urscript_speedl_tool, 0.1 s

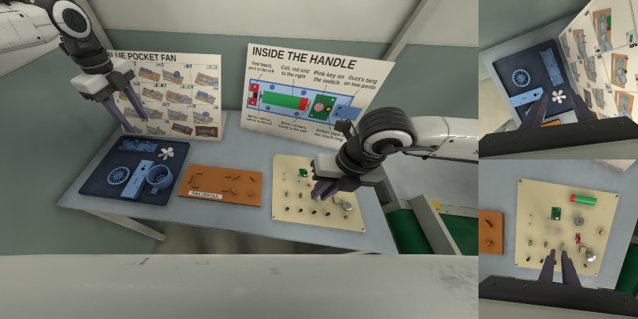R 235 445 184, 0 100 0, 99 0 -14, 16. L -335 354 398, 0 100 0, 33 0 95, 54. Base. Head 0 55. Camera 494, 0 82 57, 100 0 0

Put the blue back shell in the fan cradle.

speedl(in_tool([0.000, 0.000, 0.000, 0.00, 0.00, 0.00]), a=5) # right
rq_move(223) # right
speedl(in_tool([0.181, -0.028, 0.181, 0.02, 0.02, -0.57]), a=5) # left
rq_move(146) # left
set_base([0.000, 0.000, 0.00])
set_head([0.00, 0.00])
